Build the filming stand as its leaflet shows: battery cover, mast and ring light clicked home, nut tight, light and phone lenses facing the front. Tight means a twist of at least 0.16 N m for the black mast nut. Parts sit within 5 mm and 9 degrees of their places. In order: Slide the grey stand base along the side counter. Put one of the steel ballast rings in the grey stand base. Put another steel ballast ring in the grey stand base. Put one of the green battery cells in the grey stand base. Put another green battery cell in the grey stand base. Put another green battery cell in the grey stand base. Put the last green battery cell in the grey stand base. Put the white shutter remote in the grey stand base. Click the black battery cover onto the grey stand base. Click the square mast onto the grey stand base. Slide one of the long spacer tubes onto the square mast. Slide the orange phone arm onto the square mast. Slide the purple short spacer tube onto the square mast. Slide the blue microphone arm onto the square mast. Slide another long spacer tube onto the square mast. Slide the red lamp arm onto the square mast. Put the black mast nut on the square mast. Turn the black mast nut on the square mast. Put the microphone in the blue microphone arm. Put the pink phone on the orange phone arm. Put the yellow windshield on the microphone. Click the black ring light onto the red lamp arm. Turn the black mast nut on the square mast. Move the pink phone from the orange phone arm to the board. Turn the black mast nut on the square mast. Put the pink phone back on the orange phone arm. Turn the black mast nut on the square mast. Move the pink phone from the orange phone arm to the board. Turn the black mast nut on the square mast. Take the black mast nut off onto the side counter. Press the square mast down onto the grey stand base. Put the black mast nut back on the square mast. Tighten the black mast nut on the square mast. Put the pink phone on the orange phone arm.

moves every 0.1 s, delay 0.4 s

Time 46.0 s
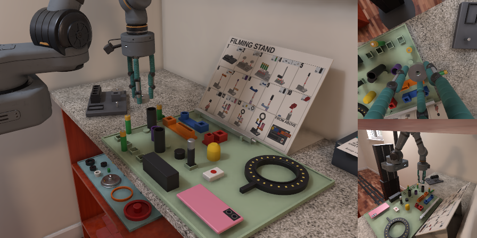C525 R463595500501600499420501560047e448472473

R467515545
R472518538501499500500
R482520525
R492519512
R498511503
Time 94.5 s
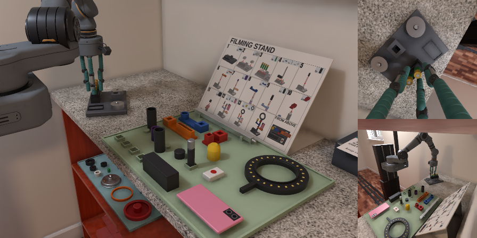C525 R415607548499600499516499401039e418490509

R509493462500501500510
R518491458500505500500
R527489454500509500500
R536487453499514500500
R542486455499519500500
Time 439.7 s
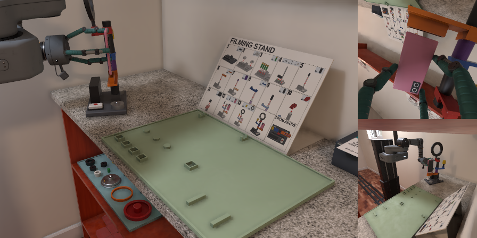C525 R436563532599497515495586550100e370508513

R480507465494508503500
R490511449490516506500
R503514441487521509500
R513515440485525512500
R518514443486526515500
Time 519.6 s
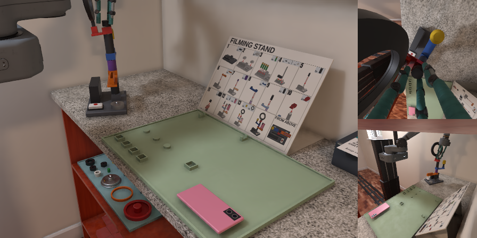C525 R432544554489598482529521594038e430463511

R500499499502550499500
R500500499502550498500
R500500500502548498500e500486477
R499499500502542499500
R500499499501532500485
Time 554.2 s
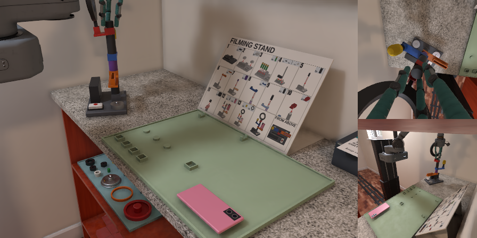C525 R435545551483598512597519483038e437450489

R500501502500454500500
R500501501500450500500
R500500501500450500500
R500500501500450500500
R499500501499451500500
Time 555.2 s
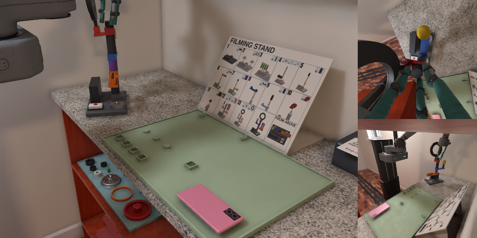C525 R435544552484598486537520591038e435462507

R500500500500500500500
hold
hold
hold
R500500501500501500500
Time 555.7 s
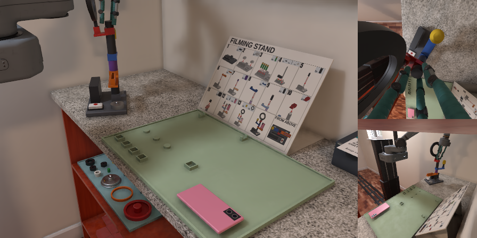C525 R435544552487598482517520597033e433463508

R500501501500508500500
R500502501500516500500
R501503500500526500500
R501504500500535500500
R501504500500542500500
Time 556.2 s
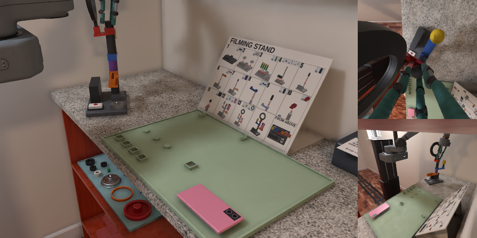C525 R435544552487598483521520596032e434462508

R501504500500546500500
R501504500500548500500e507488477
R500504500500548500500e504488477
R500504500500544500500
R500504500500539500500
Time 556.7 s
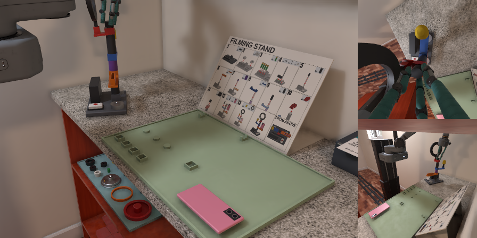C525 R435544552480598493570519569032e438457501

R500503500499531500500
R500501500499522500510
R500501500500512500507
hold
hold
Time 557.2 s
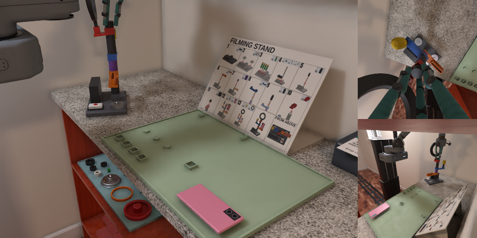C525 R435544551481598510598519498032e437451491

R500500500499498500500
R500500500499487500500
R500499501500475500500
R500500501500463501500
R501500501500454501500
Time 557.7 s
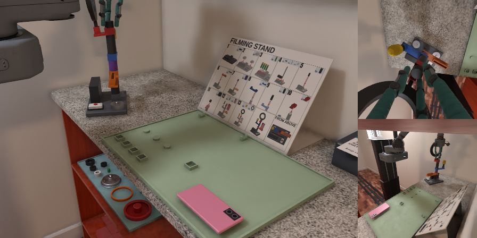C525 R435544551483598512597519483039e437450490

R500500502500451500500
R499501502500450500500
R499501501500450500500
R499500501500451500500
R499500500500458500500
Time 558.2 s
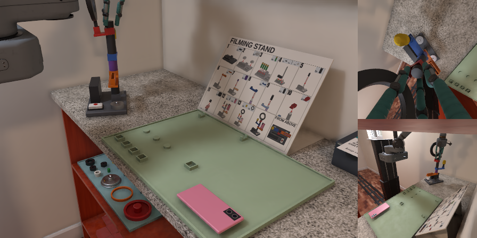C525 R435544552479598498584519550039e438456498

R499501500500468500500
R501501500500482500500
hold
hold
hold
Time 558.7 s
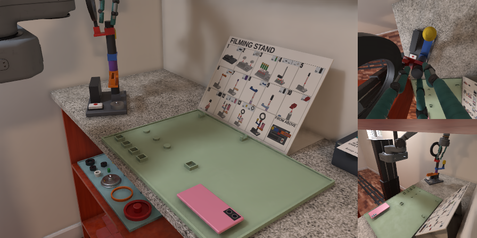C525 R435544552486598484526519595039e434462508

hold
R499500500500500499486
hold
hold
hold
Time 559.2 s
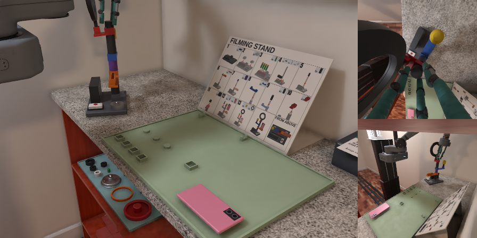C525 R435544552487598483516519597039e434463508

hold
hold
hold
hold
hold
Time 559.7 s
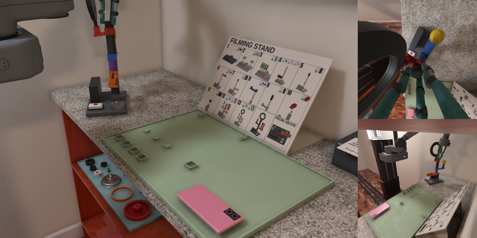C525 R435544552488598483517519597032e433462508

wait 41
R500500500500502500500
R500501500500508500500
R500502500500516500500
R501503500500526500500
R501504500500535500500
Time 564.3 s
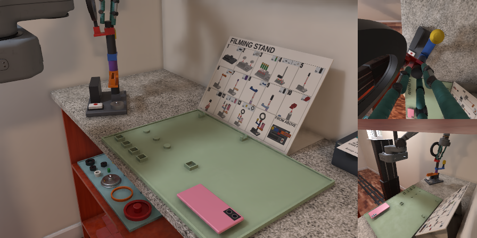C525 R435544552488598483518519597032e433462508

R501504500500542500500
R501504500500546500500e510491479
R500504499500548500500
R500504499500548501500
R500504500500544501500
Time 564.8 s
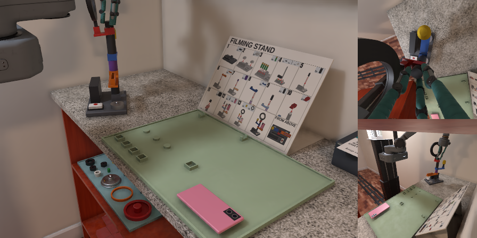C525 R435544552481598492564519575032e437459503

R500504500500539500500
R500502500499531500500
R501501500499522500510
R500501500499511500507
hold
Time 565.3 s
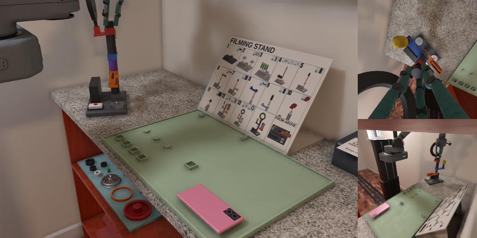C525 R435544551481598509598519504031e438452491

R500500500
R501500500500498500500
R500499500500488500500
R500499500499476500500
R500500501499463500500
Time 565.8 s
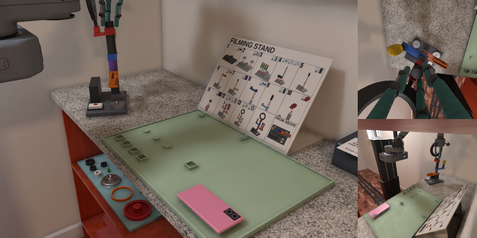C525 R435545551483598512597519484039e437450489

R500501502500454501500
R500501502500450501500
R500500501500450500500
R499500501500450500500
R499501501500451500500
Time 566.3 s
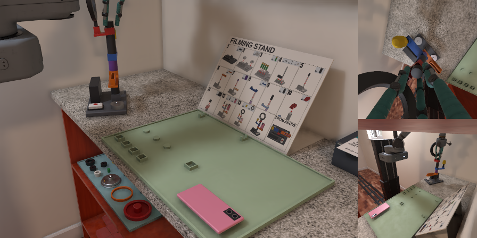C525 R435544552479598502592519534039e438455496

R499501501500458500500
R499500500499469500500
R500500500500483500500
R500500500500494500486
hold
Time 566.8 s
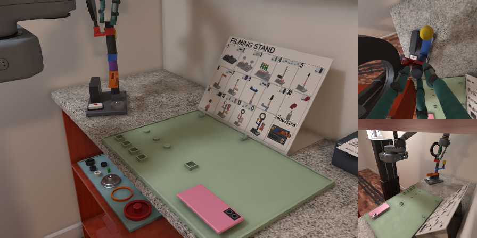C525 R435544552485598485531519593039e435462507

hold
hold
hold
hold
hold
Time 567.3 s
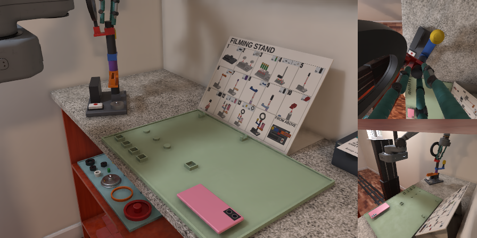C525 R435544552487598482516520597033e434463509

hold
hold
hold
hold
hold
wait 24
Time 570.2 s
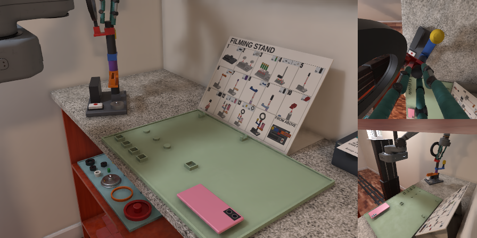C525 R435544552487598482517520597032e434463509

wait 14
R500501500500501500500
R500502500500508500500
R500503500500516500500
R501504500500526500500
R501504500500535499500
R501505500500542499500
R501505500500546500500e509491479
R501505500500548500500e507489477
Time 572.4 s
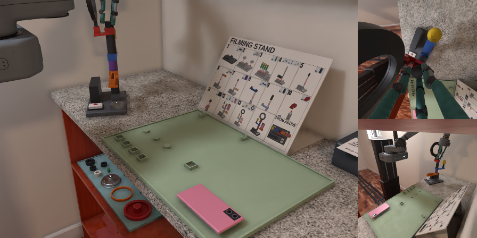C525 R435544552484598486538520590031e435462507

R501505500500548500504e503486477
R500505500500544500500e500487480
R500504500499539500500e498489483
R500503500499531500500
R500502500499522500500
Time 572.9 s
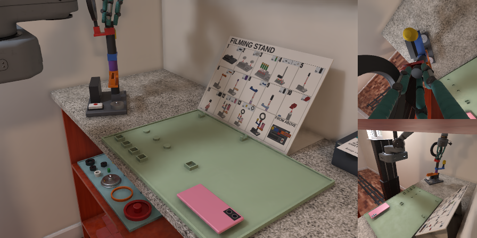C525 R435544552479598501590519540031e439455495

R500502500499512500500
hold
hold
R501501500499500500510
R501501500499500500507
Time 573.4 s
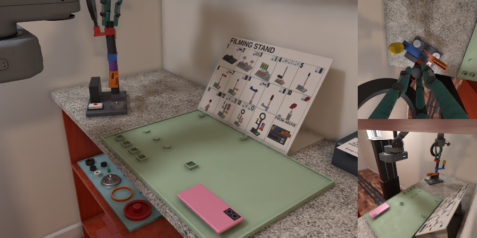C525 R435544551483598512597519485031e437450489

hold
R500501500
R500500500500498500500
R500499500500488500500
R500499501500476500500
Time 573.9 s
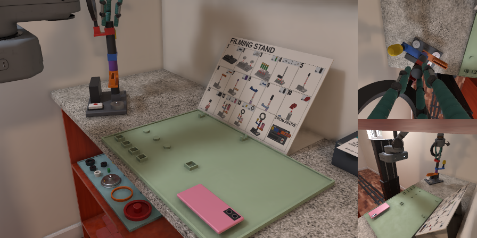C525 R435545551483598512597519484038e437451489

R500500502500463500500
R500501501499454500500
R500501501499451501500
R499501502500450501500
R499501501500450500500
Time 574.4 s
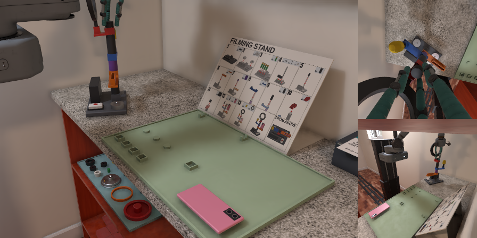C525 R435544552481598507598519508038e438453493

R499500500500451500500
R499500500500458500500
R500500501500468500500
R500501501500482500500
R501501500500494500485
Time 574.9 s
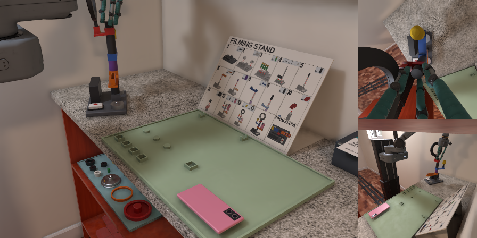C525 R435544552482598488552520583038e436461505

hold
hold
R500500500
hold
hold
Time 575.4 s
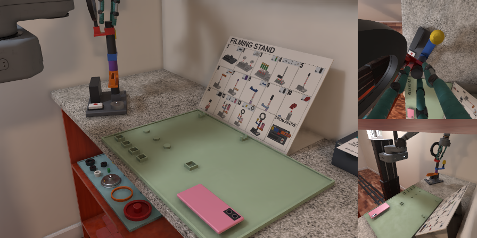C525 R435544552487598483516519597036e434463508

hold
hold
hold
hold
hold
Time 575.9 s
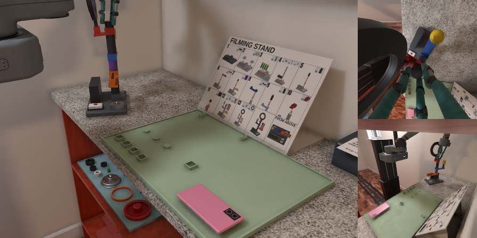C525 R435544552487598483516519597032e434463508

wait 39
R500500500500502500500
R500501500500508500500
R500503500500516500500
R501504500500526499500
R501505500500534499500
R501505499500542500500e511493482
R500505499500546500500
R500505499499548500500
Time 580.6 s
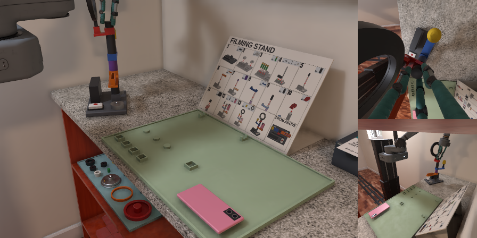C525 R435544552485598485533519593032e435462506

R500505499499548500500
R500505499499544500500
R500505500499538500500
R499503500499530500500
R499501500499522500510
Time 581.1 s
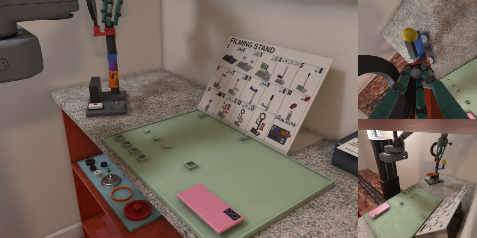C525 R435544552479598501590519540032e439455495

R499501500499512500506
hold
R500500500
R500500500500498500500
R500499500500488500500
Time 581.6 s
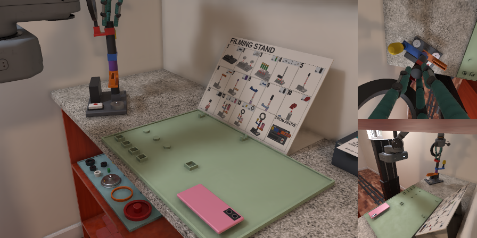C525 R435545551482598512597519484037e438451489

R500499501500475500500
R500500501500463500500
R500500501500454500500
R500500501500451500500
R500501502500450500500
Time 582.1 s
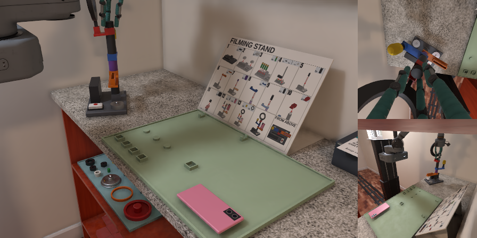C525 R435544551481598510598519495038e438452491

R499501501499450500500
R499501501499451500500
R499501501500458500500
R500500500500468500500
R500499500500482500500
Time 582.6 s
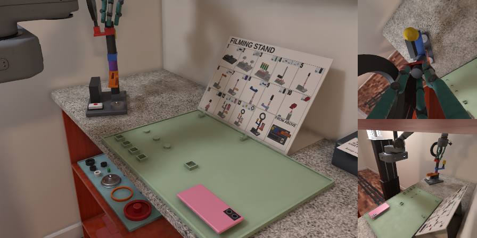C525 R435544552481598490560519578038e437460503

R500500500500494500486
hold
hold
hold
hold
